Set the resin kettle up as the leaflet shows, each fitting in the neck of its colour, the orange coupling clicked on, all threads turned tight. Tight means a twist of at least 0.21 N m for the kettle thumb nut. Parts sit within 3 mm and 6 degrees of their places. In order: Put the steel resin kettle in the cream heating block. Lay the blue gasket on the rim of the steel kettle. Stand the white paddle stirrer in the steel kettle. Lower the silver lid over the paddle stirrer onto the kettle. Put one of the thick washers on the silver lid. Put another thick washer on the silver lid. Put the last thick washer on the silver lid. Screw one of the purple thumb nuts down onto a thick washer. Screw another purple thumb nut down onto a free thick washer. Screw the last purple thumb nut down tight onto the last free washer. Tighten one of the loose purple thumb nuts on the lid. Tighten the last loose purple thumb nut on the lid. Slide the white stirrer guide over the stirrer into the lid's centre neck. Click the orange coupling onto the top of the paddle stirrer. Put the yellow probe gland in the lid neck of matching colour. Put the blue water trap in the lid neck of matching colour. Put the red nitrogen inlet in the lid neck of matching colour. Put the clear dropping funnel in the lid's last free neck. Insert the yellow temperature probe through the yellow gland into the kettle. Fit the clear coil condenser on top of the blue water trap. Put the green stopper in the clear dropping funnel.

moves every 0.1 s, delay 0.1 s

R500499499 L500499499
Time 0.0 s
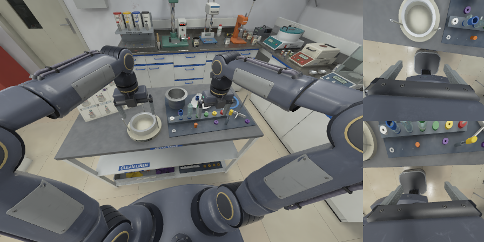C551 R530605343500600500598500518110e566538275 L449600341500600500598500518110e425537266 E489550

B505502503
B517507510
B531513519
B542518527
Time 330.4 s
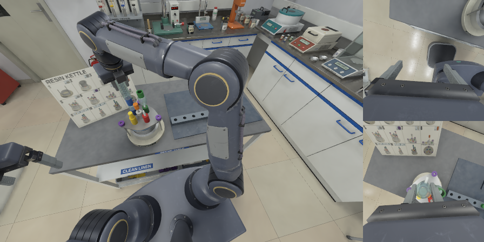C555 R432587355478593529579500562035e513538299 L388598271500600500593500537110e414544198 E478555

R501501500500500499511
hold
hold
hold
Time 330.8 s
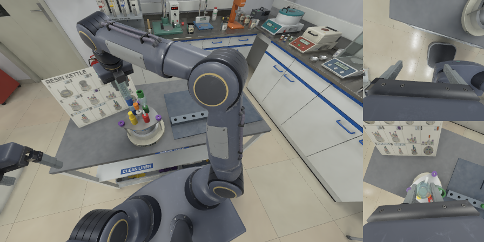C555 R432587355478593529579499562035e512538299 L388598271500600500593500537110e414544198 E478555

R502501499500500500500
hold
hold
hold
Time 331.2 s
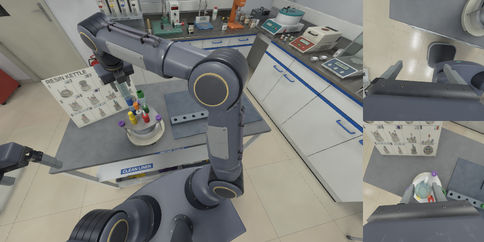C555 R432588355478593528579499562046e512538299 L388598271500600500593500537110e414544198 E478555

R501486500
R501471500
R502459499
R503456499500500500497
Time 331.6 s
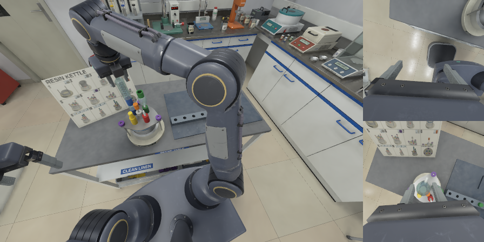C555 R432577355478593528579499562046e511538299 L388598271500600500593500537110e414544198 E478555

R509465501499500500497
R517480503
R530500506499501499500
R540515507499501499500
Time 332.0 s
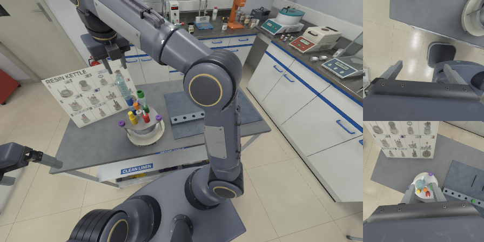C555 R439569356479594527579500561043e513538299 L388598271500600500593500537110e415544198 E478555

R545524508498501499500
R546529508497501498500
R545532508497501498500
R545533508498501498500
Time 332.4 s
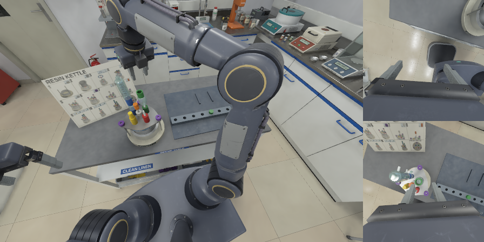C555 R458581360482595524580500560043e529535297 L388598271500600500593500537110e414544198 E478555

R544532507498501498500
R545532507498501498500
R544532508498501499500
R544532508498501499500
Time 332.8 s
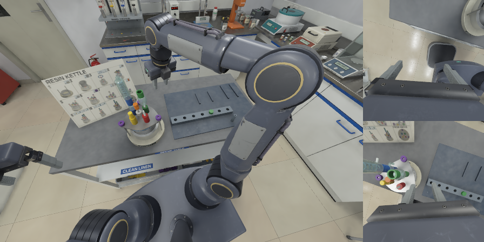C555 R476596364484596522581500559043e541534295 L388598271500600500593500537110e414544198 E478555

R543532508497501498500
R544532508
R545533508498501498500
R544532507498501498500
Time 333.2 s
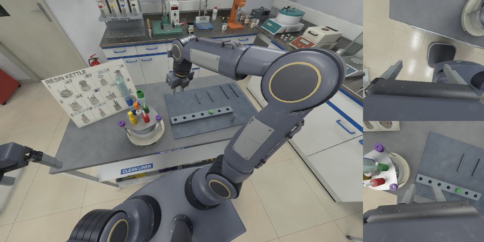C555 R495610367486597518581500558043e547535294 L388598271500600500593500537110e414544198 E478555

R543532508498501498500
R543532508498501498500
R544533508498501498500
R544532508498501499500
